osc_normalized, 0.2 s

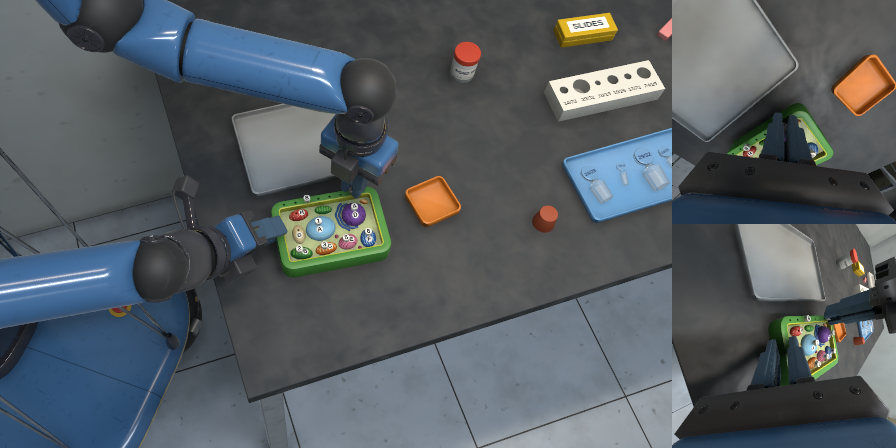R 442 170 37, 35 70 -63, 58 36 73, 16. L 532 277 51, 0 0 -100, 97 -24 0, 8. Camera 651 -261 1004, -12 44 -89, 94 32 4

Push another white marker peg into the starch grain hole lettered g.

[0.000, 0.000, 0.000, 0.000, 0.000, 0.000, 0.70, 0.000, 0.000, 0.028, 0.000, 0.000, 0.000, 0.88]
